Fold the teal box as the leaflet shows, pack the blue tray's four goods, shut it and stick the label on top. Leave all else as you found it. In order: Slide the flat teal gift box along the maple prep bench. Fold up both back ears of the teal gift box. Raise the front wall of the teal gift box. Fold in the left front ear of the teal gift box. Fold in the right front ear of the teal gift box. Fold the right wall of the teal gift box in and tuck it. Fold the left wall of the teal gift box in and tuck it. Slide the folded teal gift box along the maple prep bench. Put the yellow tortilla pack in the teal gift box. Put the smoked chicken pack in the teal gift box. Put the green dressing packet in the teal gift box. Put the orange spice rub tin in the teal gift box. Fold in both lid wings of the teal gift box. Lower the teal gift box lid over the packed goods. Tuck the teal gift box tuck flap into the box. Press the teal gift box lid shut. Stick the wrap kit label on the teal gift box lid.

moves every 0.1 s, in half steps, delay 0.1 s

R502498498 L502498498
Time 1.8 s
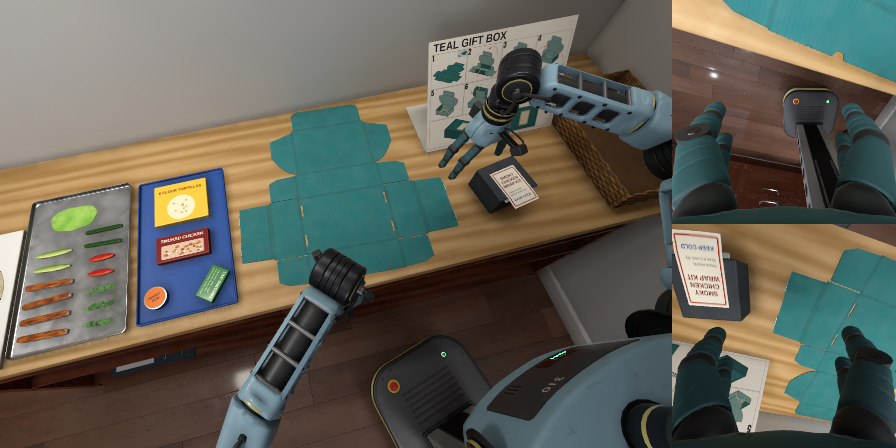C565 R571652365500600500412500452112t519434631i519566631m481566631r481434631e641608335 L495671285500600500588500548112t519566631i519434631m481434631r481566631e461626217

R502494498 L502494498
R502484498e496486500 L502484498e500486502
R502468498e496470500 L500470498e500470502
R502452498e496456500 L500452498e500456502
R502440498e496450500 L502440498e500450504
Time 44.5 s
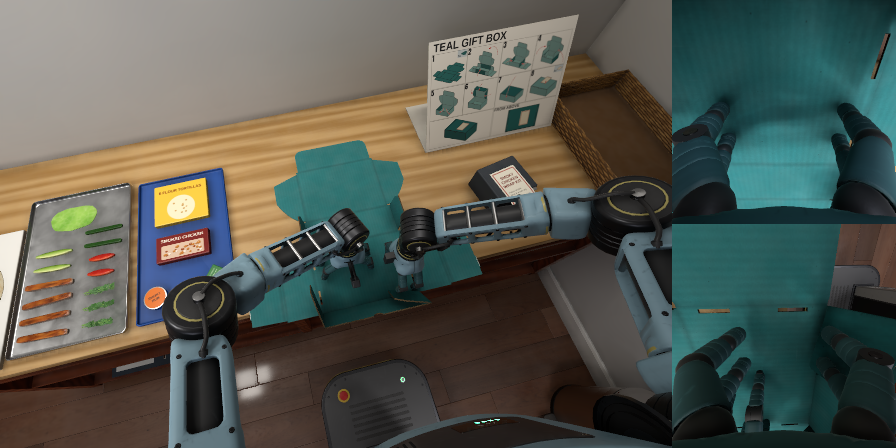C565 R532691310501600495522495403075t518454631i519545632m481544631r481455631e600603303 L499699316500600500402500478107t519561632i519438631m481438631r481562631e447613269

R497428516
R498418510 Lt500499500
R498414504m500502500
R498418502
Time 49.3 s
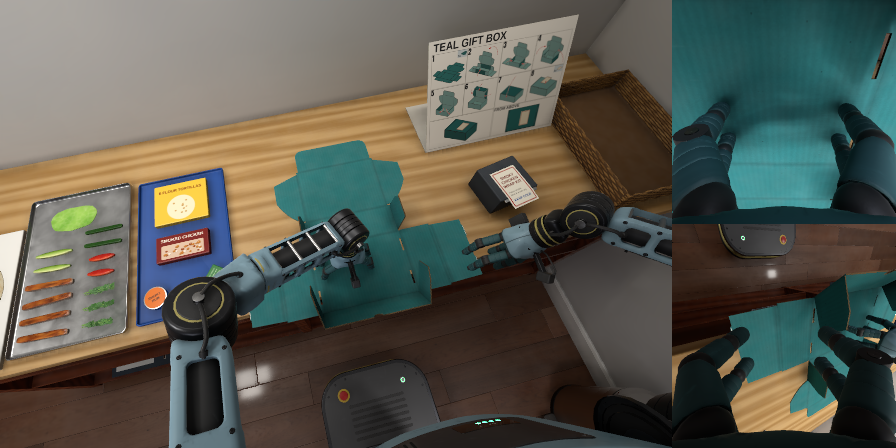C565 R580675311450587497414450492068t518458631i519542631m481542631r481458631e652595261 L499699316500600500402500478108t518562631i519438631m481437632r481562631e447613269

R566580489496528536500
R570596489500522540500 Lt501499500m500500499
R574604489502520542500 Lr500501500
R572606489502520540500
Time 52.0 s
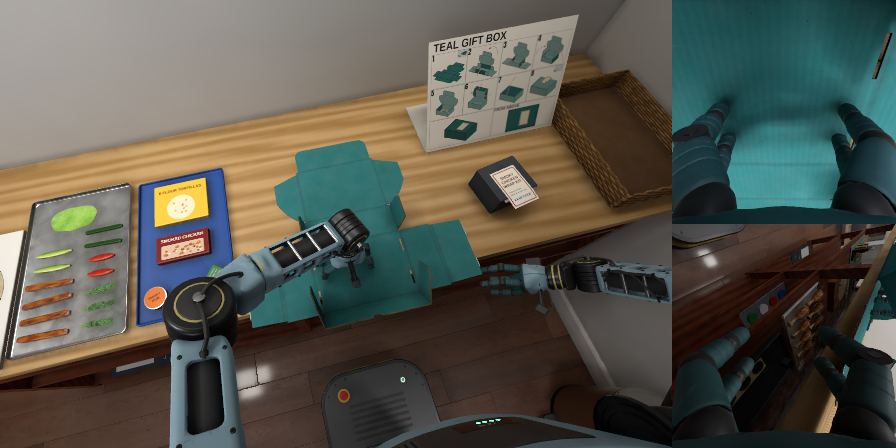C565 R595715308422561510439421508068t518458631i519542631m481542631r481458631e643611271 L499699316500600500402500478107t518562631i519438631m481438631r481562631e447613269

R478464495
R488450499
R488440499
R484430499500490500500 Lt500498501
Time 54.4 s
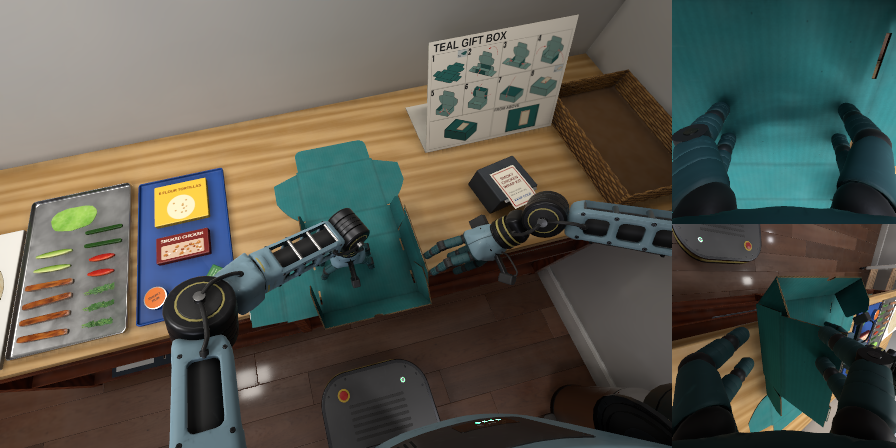C565 R554668308443581487421442482068t518458631i519542631m481543631r481458631e643593277 L499699316500600500402500478108t519562631i519438631m481438631r481562631e447613269

R573492519504500492500 Lt500493502m500511503r500489503
R567480525507500488500 Lt500495501i500508502m500507502r500492502
R554466532511500483500m500500499 Lt500497500i500505501m500505501r500495501
R530456533513500481500 Li500504501m500503501r500496501
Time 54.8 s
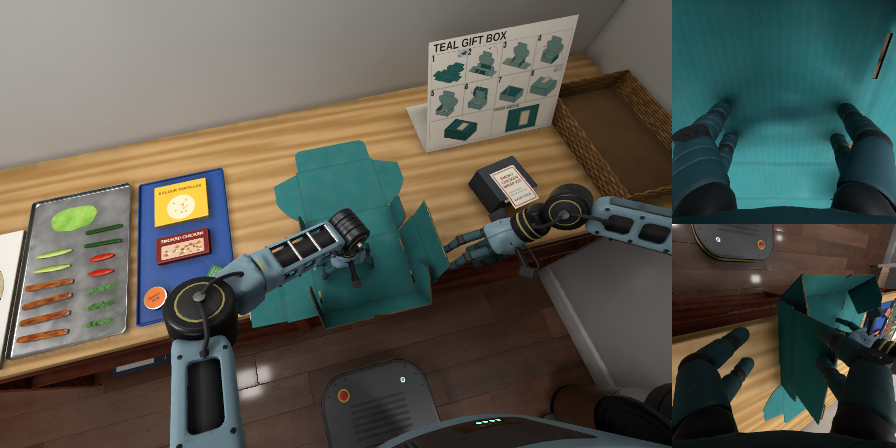C565 R565666312448585490417447480068t518458631i519542631m481543631r481458631e647592270 L499699316500600500402500478106t519561631i519439631m481440631r481561631e447613269

R511458528515500481500 Lt500498501i500502501m500502501r500497501
R501470518 L496514496t500499501m500501501r500498501
Rm500499500 Li500501501r500499501
Lm500501500
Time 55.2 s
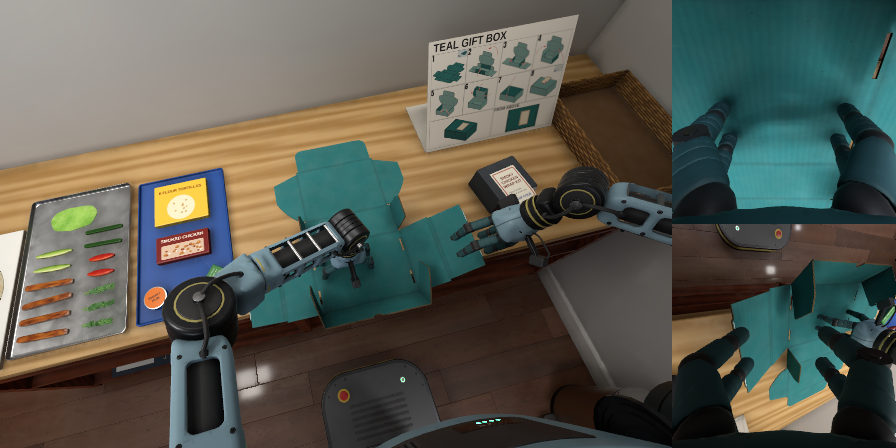C565 R567660316455589496413456477068t518458631i519542631m481543631r481458631e647591270 L499699316500600500402500478107t519561631i519438631m481439631r481561631e447613269

R498498500 Li500501500m500501500r500499500
hold
Lr500499500
R486502511504502496500t500511500i500489500m500487501r500512500 Lt500499500
R469504531508502490500
R446506555513504481500t500511500i500489500m500488500r500512500e448478577 Lt500499500
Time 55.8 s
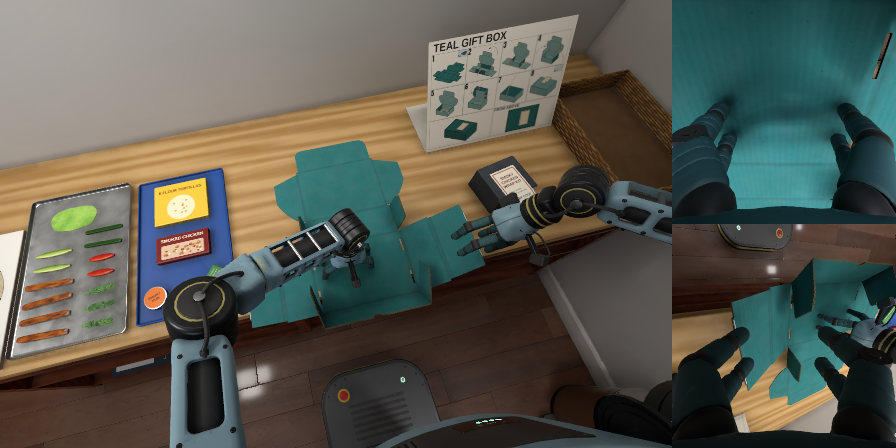C565 R566660317456590497413457477059t518463632i519538631m481538631r481462631e646590272 L499699316500600500402500478107t519561631i519438631m481439631r481561631e447613269

R429508573517504477500t500512500i500488500m500488500r500512500e422470598 Lt500500501m500500501
R418510586521506473500t500503499i500495499m500495499r500504499
R412512594523506471500t500512497i500482496m500483496r500517496
R410512596525506471500t500503499i500496499m500497499r500503499
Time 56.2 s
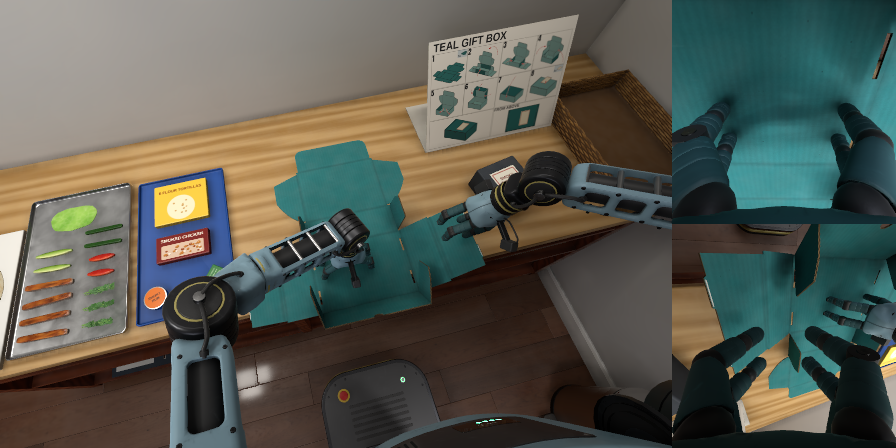C565 R555662329469595507407471476037t518473631i519527631m481526631r481474631e631585289 L499699316500600500402500478107t518562632i519438631m481439631r481561631e447613269

R408512598525506471500t500512497i500484495m500484495r500516495 Lt500498500i500503501m500502500r500498501
R412516596525506473500t500500502i500502502m500503502r500498502 Lt500497500i500505501m500504501r500496501
R420522594521506475500t500505499i500491498m500491498r500508498 Lm500505501r500495501
R434532583517506481500t500496502i500506503m500507503r500494503e382514538 Lm500504501r500496501
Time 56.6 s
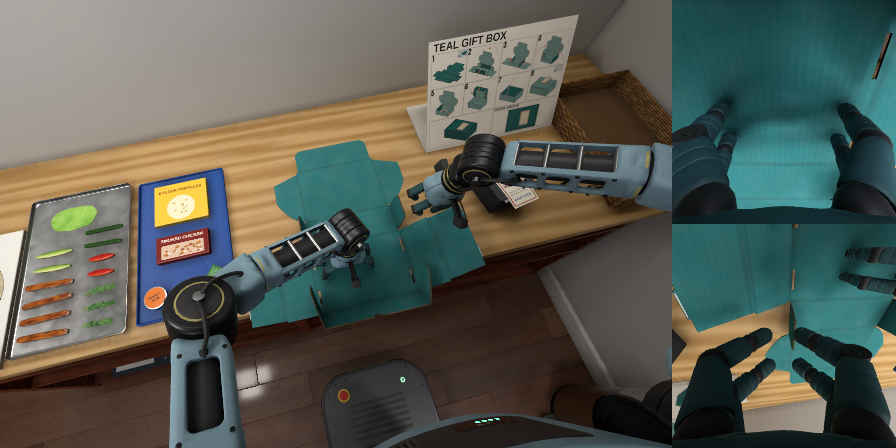C565 R541665346485597520403490476019t518481630i519517629m481516629r481483629e609585301 L499699316500600500402500478107t518561631i519439631m481439631r481561631e447613269

R451540572513504487500 Lt500498501i500503501m500503501r500497501
R469542556510502492500 Lt500499501i500502501r500498501
R482538543 Lm500502501r500499501
R491528526 Lt500499500i500502501
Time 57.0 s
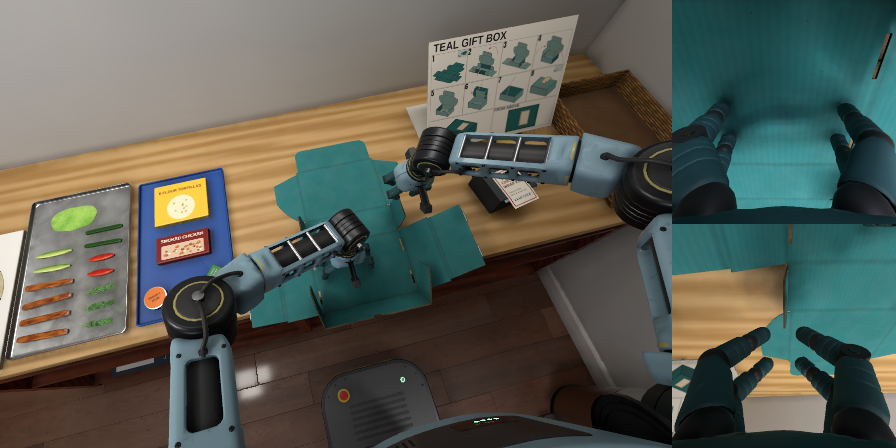C565 R533671358494596526403499478026t518479631i519521631m481521631r481479631e595589305 L499699316500600500402500478107t518561631i519438631m481438631r481561631e447613269

R497516514i500501500 Li500501501m500501501
hold
Lm500501500
Lr500499500
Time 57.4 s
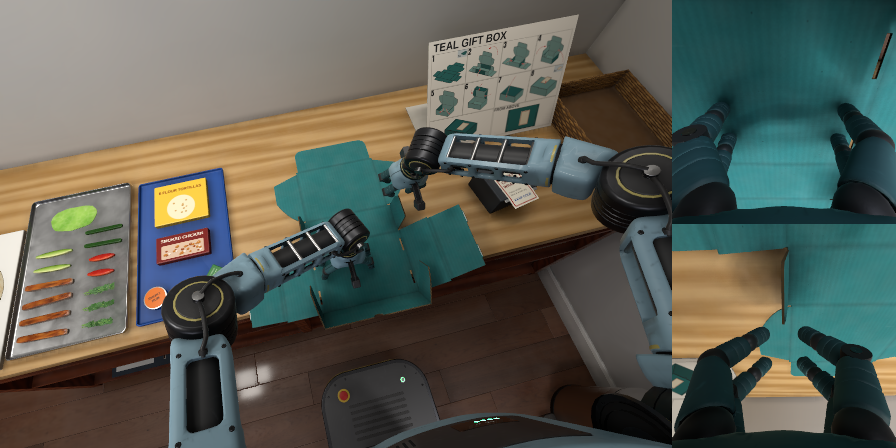C565 R533674360494596527402500478027t518478631i519522631m481522631r481479631e593590305 L499699316500600500402500478107t518561631i519438631m481438631r481561631e447613269

Lr500499500
R498502500 Lt500500501r500501500
R498512500 L498516496r500500501
R498526498 L498518496
R498536498 L496520496
R498540498 Lt500499500r500499500
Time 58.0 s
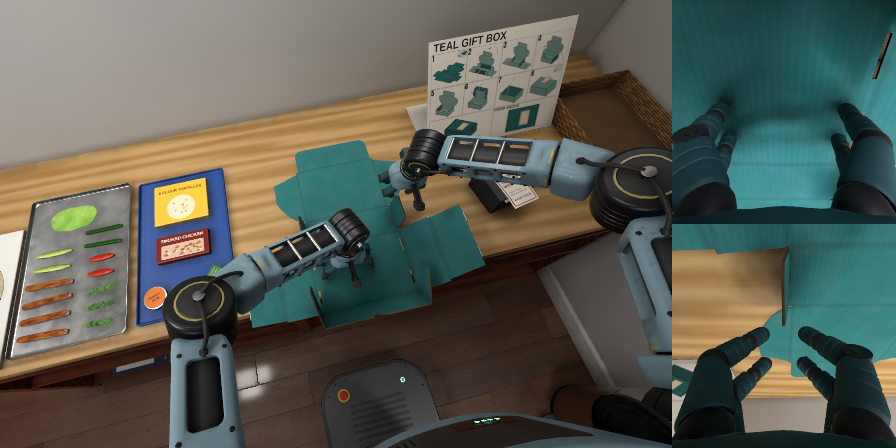C565 R533676360494596527403500478027t518478631i519522631m481522631r481479631e592592305 L499699316500600500402500478107t518562632i519438631m481439631r481562632e447613269

R498536500 Lt500498500i500503501m500503501r500497500
R500530500 Lt500497500i500504501r500496500
R500518502 Lt500498500r500497501
Li500503501m500502501r500498501
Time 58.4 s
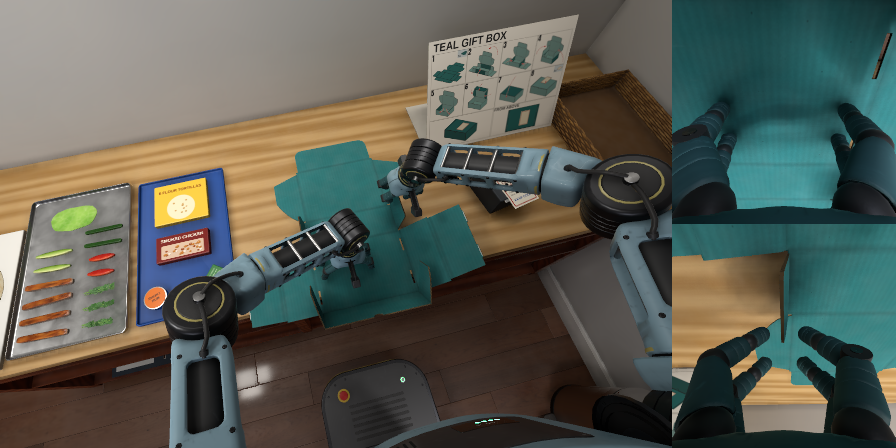C565 R533682360494596527402500478027t518478631i519522631m481522631r481479631e591595305 L499699316500600500402500478107t518561631i519438631m481438631r481561631e447613269

Lt500499501
Li500502501r500499501
R498500500 Lm500501501
hold
Rt500514500i500491500
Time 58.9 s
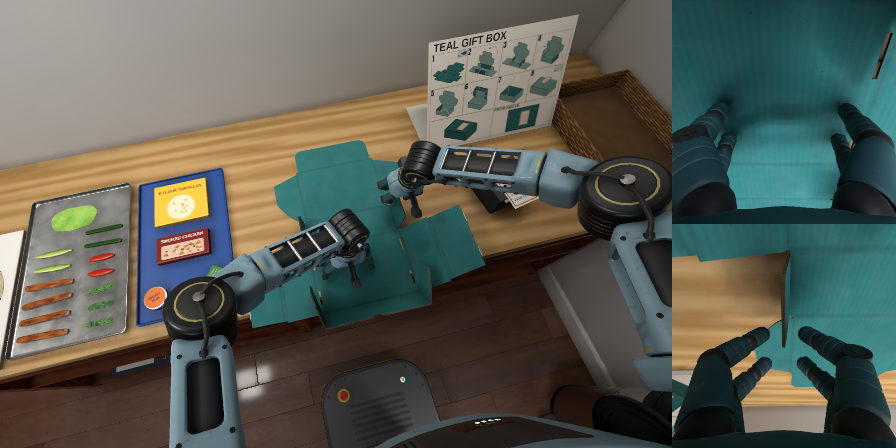C565 R533683360494596527402500478027t518478631i519522631m481522631r481479631e591596305 L499699316500600500402500478107t518562631i519438631m481439631r481561631e447613269

Li500501500
Rt500514499i500491500
Rt500507498i500490498
Ri500490498 Lt500499500
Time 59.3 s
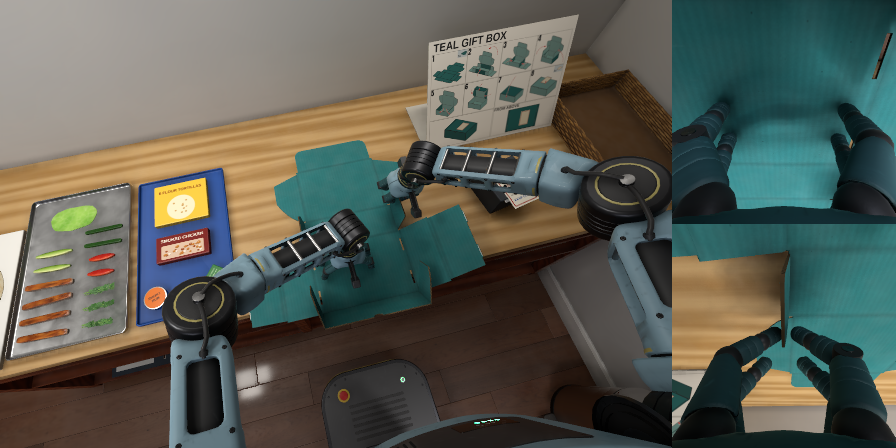C565 R533683360494596527402500478003t518493631i519512631m481522631r481479631e591596305 L499699316500600500402500478107t518562631i519438631m481438631r481561631e447613269

Ri500492498
Rt500502500i500490497
Rt501504499i500488495
Rt501506498i500487494
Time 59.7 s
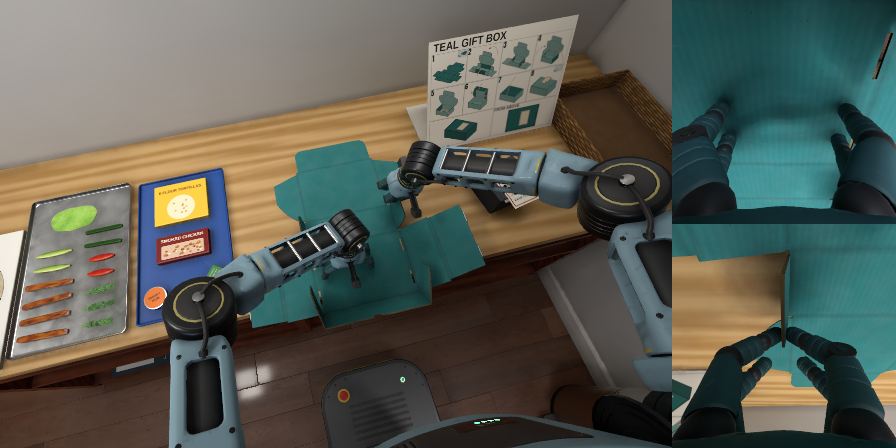C565 R533683360494596527402500478000t518492631i519508631m481522631r481479631e591596305 L499699316500600501402500478107t518562631i519438631m481438631r481561631e447613269

Rt501508497i500487494
Rt500510496
Rt500512494i500487493
hold
hold
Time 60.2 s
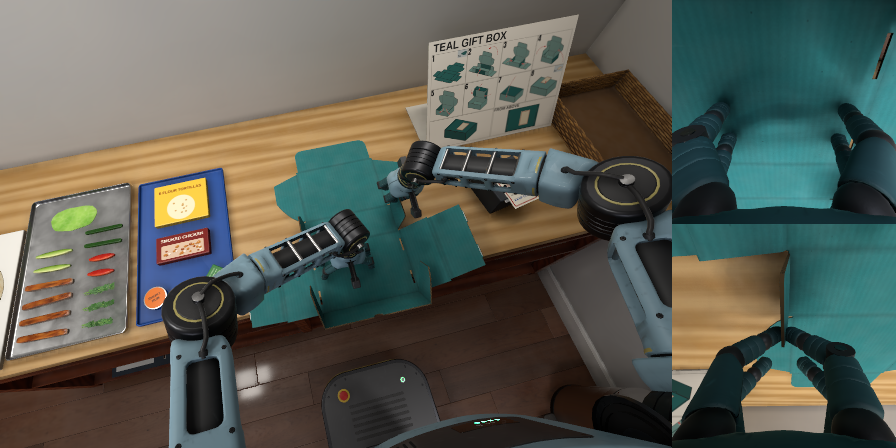C565 R533683360494596527402500478000t519494631i519508631m481522631r481479631e591596305 L499699316500600501402500478107t518562631i519438631m481438631r481561631e447613269

hold
R500498496
R500494492
R501488486498500500500
